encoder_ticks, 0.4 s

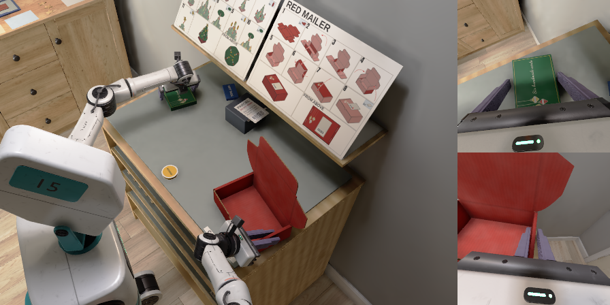R joints 120 26 -127 124 -141 67 -65, 555 -100 65, 83 4 -55, 5 -100 0, 18. L joints 99 56 -106 54 -113 84 86, 544 662 28, 3 53 -85, 100 -6 0, 128. Torso joints 209. Base. Camera 188 -565 1190, 27 57 -78, 90 -44 -1
3416,2345,602,3464,440,2815,1311,18,3180,2687,847,2658,760,3000,3021,128,209,0,0,2048

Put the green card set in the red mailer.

3416,2345,602,3464,440,2815,1311,8,3180,2686,847,2658,760,3000,3021,107,209,0,0,2048
